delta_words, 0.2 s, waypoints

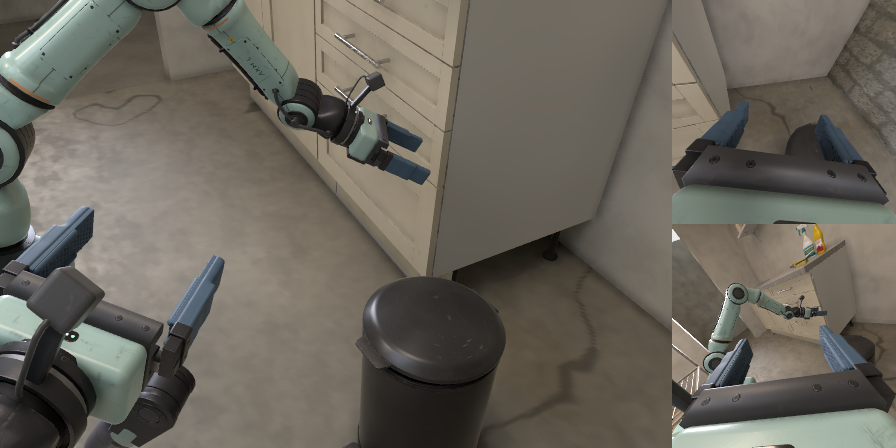R -143 297 338, 21 7 98, 94 28 -22, 94. L 140 556 884, 89 47 1, 1 -1 -100, 94. Camera 1155, 0 62 78, 100 0 0

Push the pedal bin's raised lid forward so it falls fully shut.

L left 18 up 16 near 1 tipaway 0
